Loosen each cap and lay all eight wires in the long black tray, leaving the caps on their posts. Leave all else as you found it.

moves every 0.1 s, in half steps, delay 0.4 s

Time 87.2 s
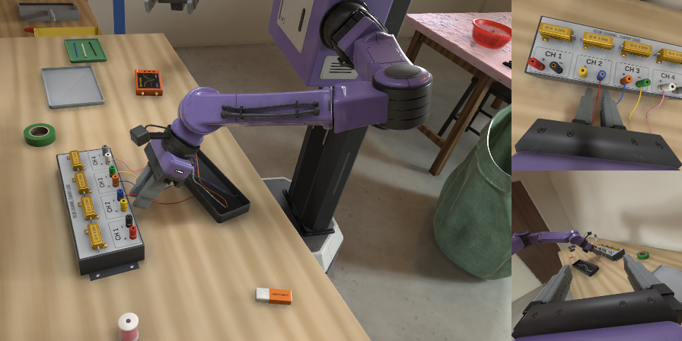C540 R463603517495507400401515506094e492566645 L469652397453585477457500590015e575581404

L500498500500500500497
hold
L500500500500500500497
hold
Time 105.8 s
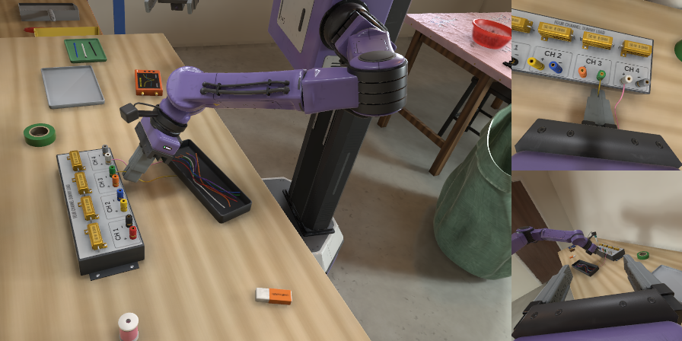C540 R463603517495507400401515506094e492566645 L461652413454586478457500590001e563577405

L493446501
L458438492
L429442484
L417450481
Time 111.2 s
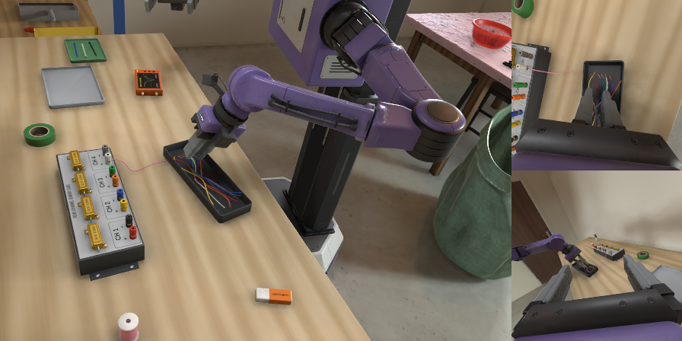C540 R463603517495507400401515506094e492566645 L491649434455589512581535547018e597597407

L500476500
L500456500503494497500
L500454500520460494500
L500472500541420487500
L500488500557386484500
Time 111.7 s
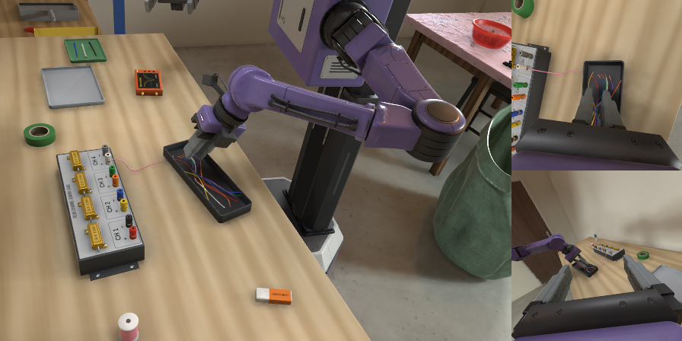C540 R463603517495507400401515506094e492566645 L491649434455589512581535547018e597597407

L496496498562374484500
L475488491549390489500
L452480485528412495500
L429482477513432501500
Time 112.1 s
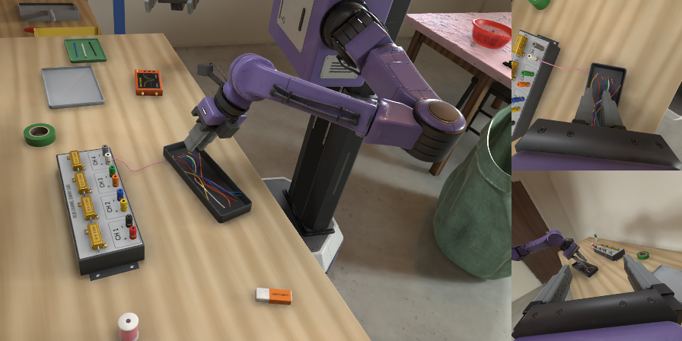C540 R463603518495507400401515506094e492566645 L491643434456589512563521575018e597597407

L416494473503442503500
L411508474500446504500e404418486
L409514473500448504500e395422495
L409518473500448504500
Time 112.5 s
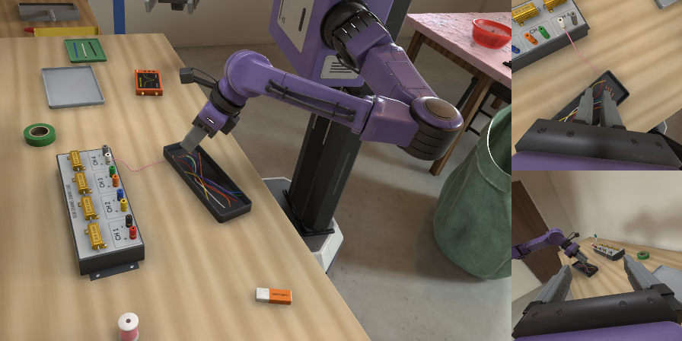C540 R464603517495507400401515506094e492566645 L485641432454589507516501599018e591592405

L411522474499450506500
L417534474499450506500
L430546475499452506500
L446550478498462504500e418482518
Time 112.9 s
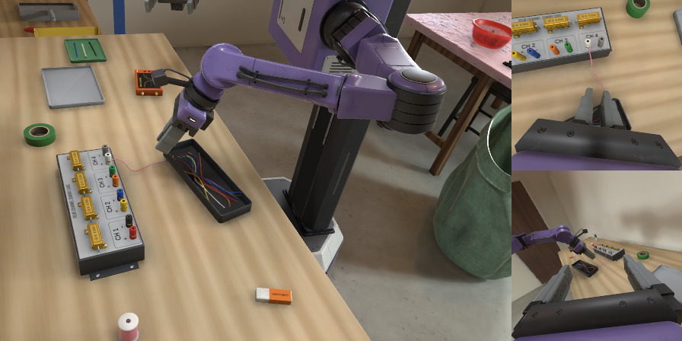C540 R463603517495507400401515506094e492566645 L472642427453588493487500599018e576580404

L462546483498476504500e442494513
L478532490e465498509
Le485498504
hold
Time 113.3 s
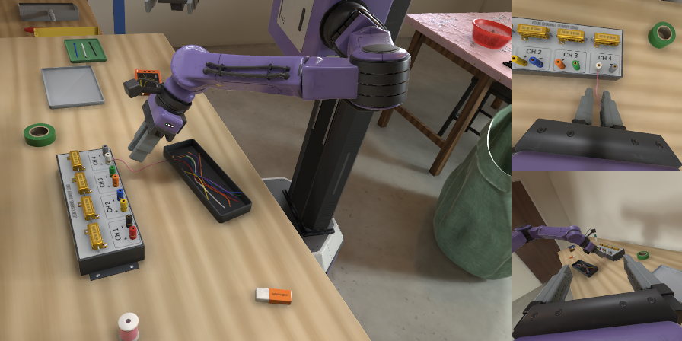C540 R463603517495507400401515506094e492566645 L461647423454587482464500593018e563575405

hold
hold
hold
L500502500500500500497
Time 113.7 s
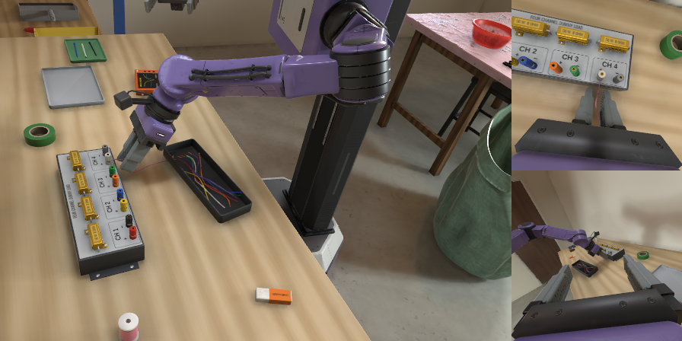C540 R463603517495507400401515506094e492566645 L457652422454586478457500590018e555574407

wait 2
L500500500500500500497
hold
L500500500500500500497
hold
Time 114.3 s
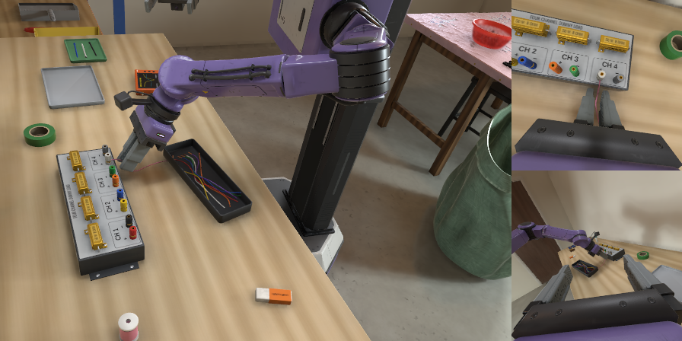C540 R463603517495507400401515506094e492566645 L457652422454586478457500590015e555573407

L500500500500500500497
hold
hold
L505498502
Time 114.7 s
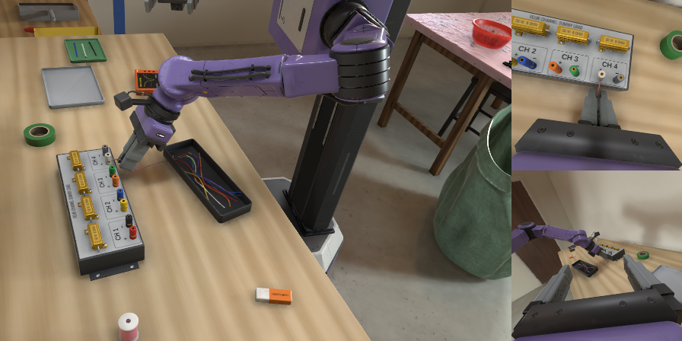C540 R463603517495507400401515506094e492566645 L457652422454586478457500590008e555574407

L516498507
L524498511500500500496
L527496512
L518480508
L506456501
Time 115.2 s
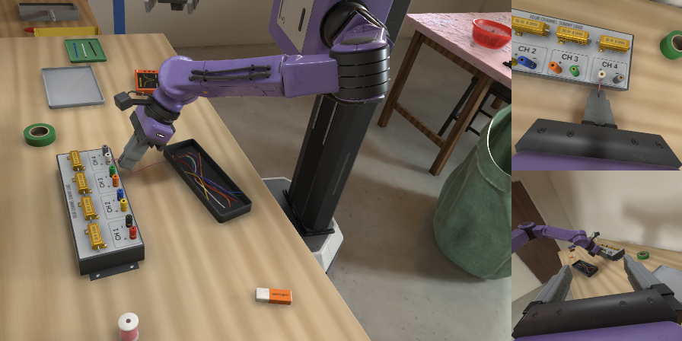C540 R463603517495507400401515506094e492566645 L457652422454586478457500590002e556574407

L482438481
L455438458
L438444442
L436452441
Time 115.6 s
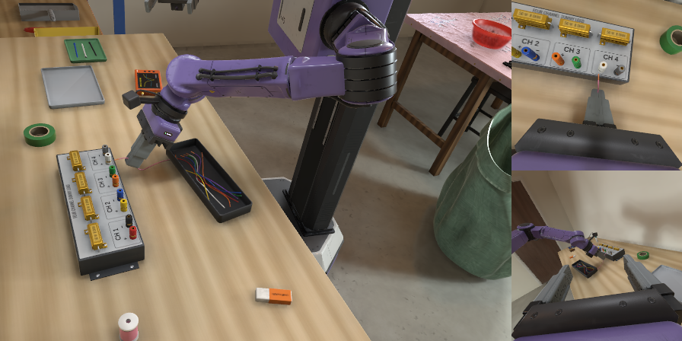C540 R463603517495507400401515506094e492566645 L461651423454586478457500590000e559574406

L450450454
L469444471
L486446487
L495462496
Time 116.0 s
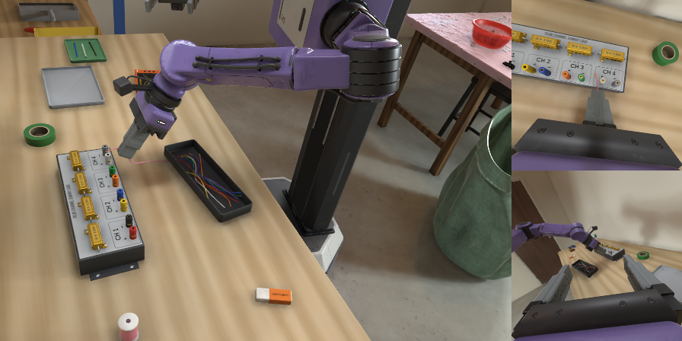C540 R464603518495507400401515506094e492566645 L456643419454586478457500590000e558571407

hold
hold
hold
hold
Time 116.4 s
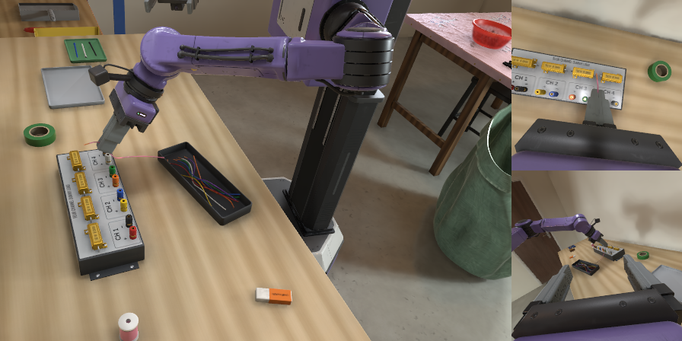C540 R463603517495507400401515506094e492566645 L450635413454586478457500590000e555569408

hold
L511486500502494501500
L524474500505486504500
L540476498509472509500
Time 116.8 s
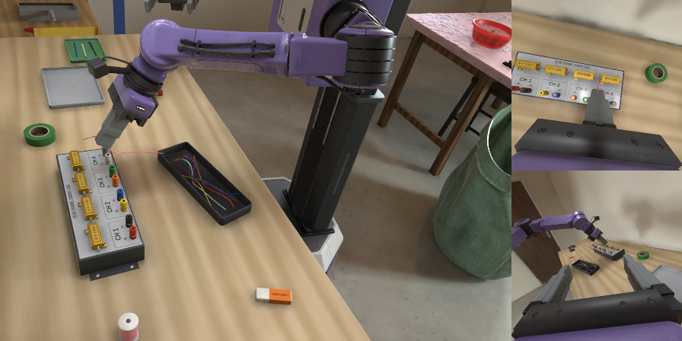C540 R463603517495507400401515506094e492566645 L450632413454586478457500590000e556569408

L554488498512462512500
L561504496514456513500
L563512495515452515500
L565514496515452515500
L565512496515452515500
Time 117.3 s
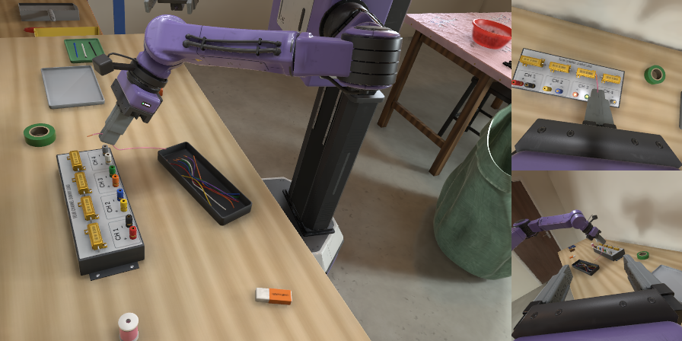C540 R463603517495507400401515506094e492566645 L452630412454586477452497588000e559569407

L564512498516452514500
L564514498516450514500
L565514496516450514500
L565514496516450514500
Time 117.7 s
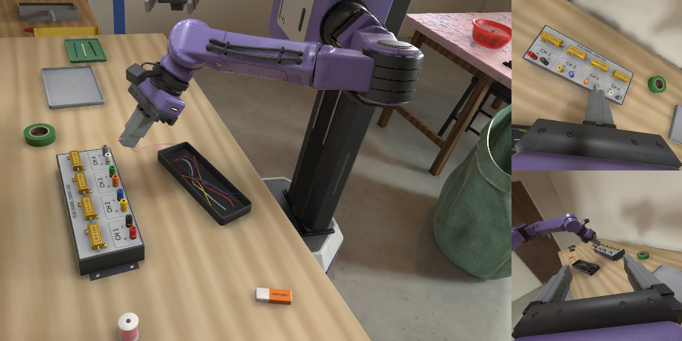C540 R463603517495507400401515506094e492566645 L462631412453584472433486573000e568573405

L567514497516452514500
L567514497515452515500
L567514497513452515500
L567514497513450515500
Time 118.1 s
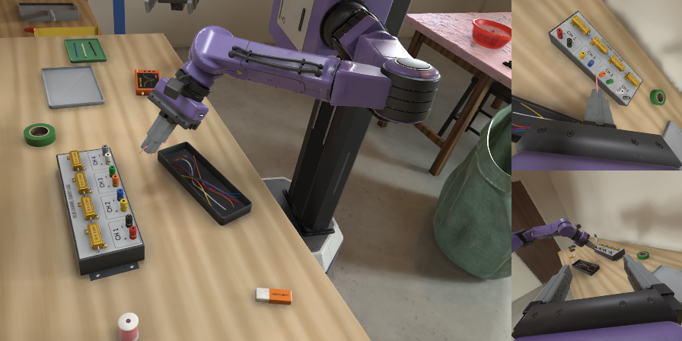C540 R463603517495507400401515506094e492566645 L473633411455583467416474548000e579581404

L567514497516450514500
L567514497516450514500
L567514497516452514500
L567514497516452514500
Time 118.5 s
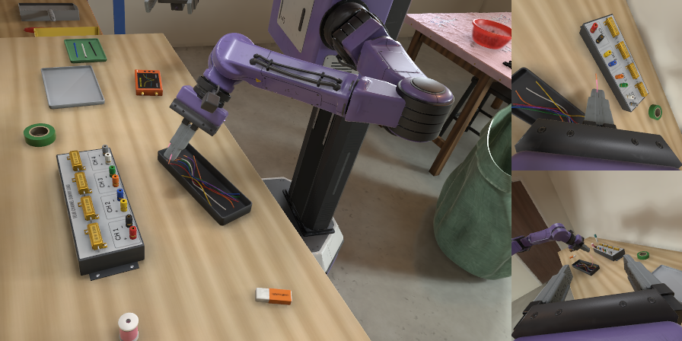C540 R463603517495507400401515506094e492566645 L482635411457582463410464526000e586587404

L566516499516452514500e551542523
L564520498514452513500e547534523
L555536498510462511500
L545552498508474508500
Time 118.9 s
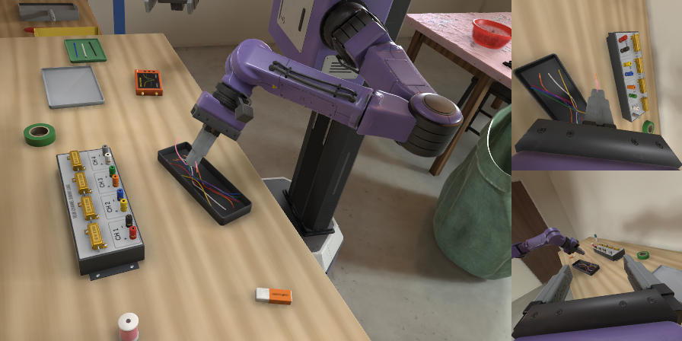C540 R463603517495507400401515506094e492566645 L494637411461582458411455495000e596597407

L527560499
L513558499502494501500
L504542500
L502524501
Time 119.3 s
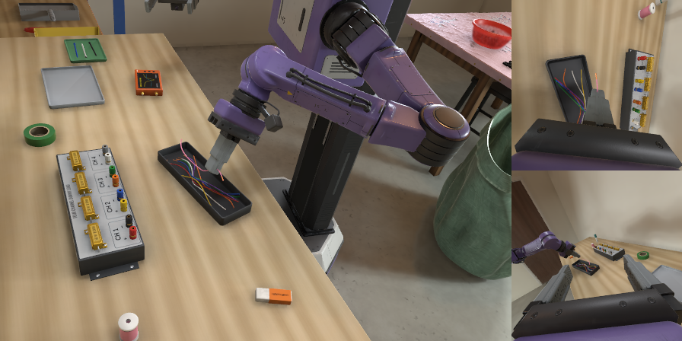C540 R463603517495507400401515506094e492566645 L503640410465583456417451473000e602601410

hold
hold
hold
hold
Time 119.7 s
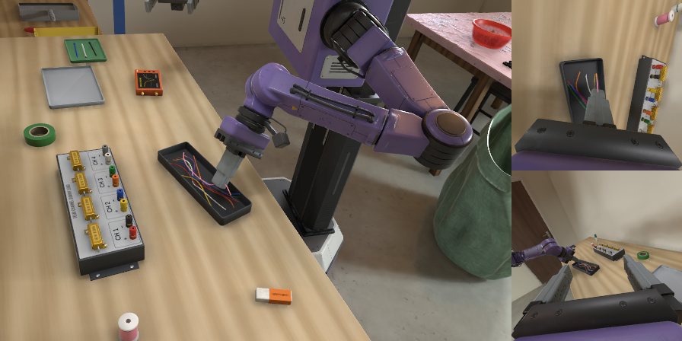C540 R463603517495507400401515506094e492566645 L506649410466583455420450468000e605604412

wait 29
L500500500500500500518
hold
hold
hold
hold
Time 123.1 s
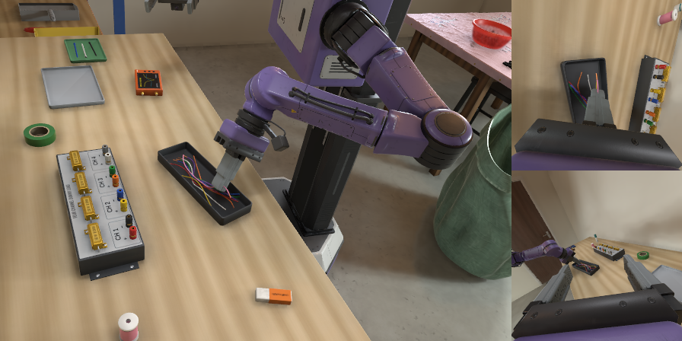C540 R463603517495507400401515506094e492566645 L506650410466583455420450468000e605604412

hold
L500476500
L500450500500500500540
L500420500504498502540
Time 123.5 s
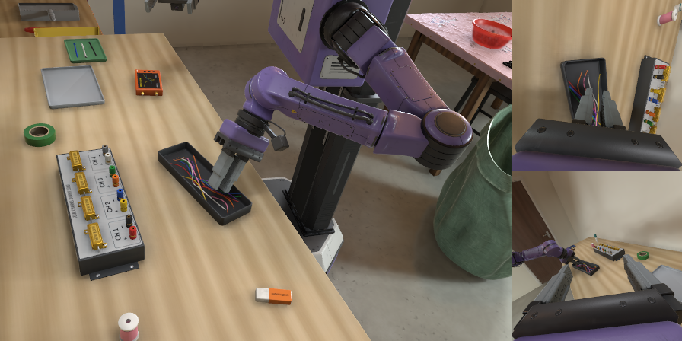C540 R463603517495507400401515506094e492566645 L506650410467583455420450468018e605604412

L501402503508498501522
L501388503513496501500
L500384504513498501500
L500396504513498501500
L500416504511498500500
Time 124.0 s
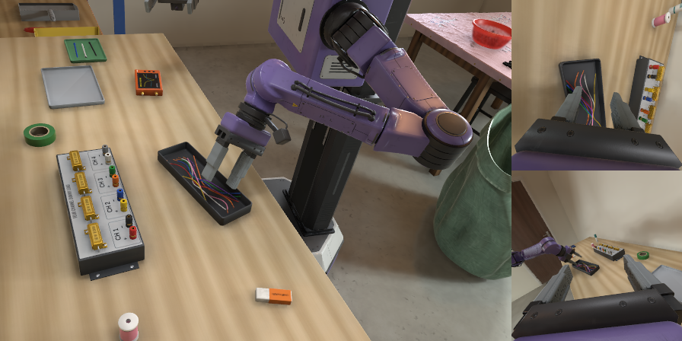C540 R463603517495507400401515506094e492566645 L506642410466583456420450467061e605604412

L499444502
hold
hold
hold
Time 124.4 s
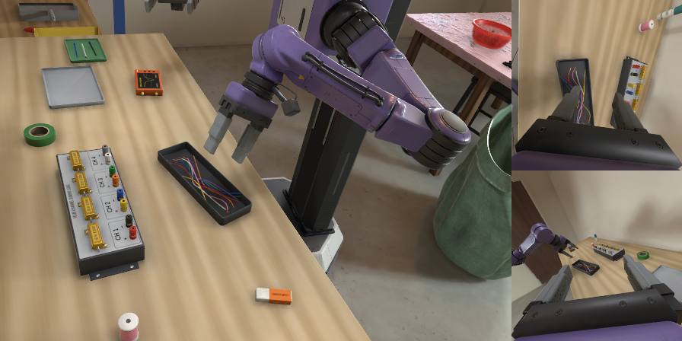C540 R463603517495507400401515506094e492566645 L506625411466586461421452463061e602602410

hold
hold
hold
hold
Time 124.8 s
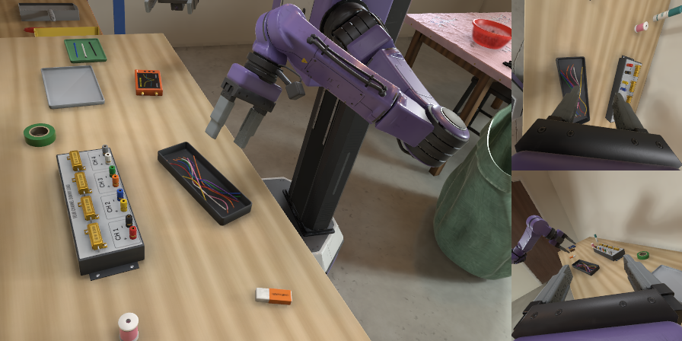C540 R463603517495507400401515506094e492566645 L506620411466586463421452461061e601601409

hold
hold
hold
hold
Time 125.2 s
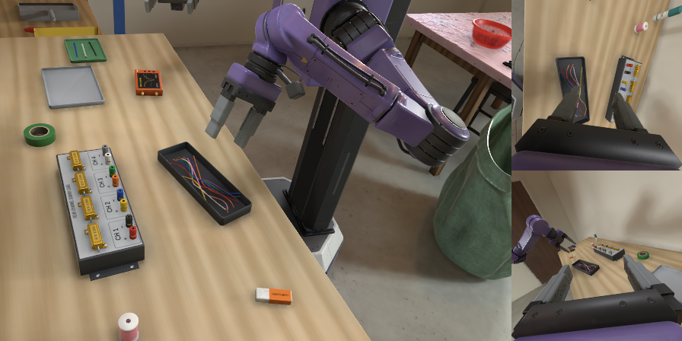C540 R463603517495507400401515506094e492566645 L506620411466586463421452461061e601601409

hold
hold
hold
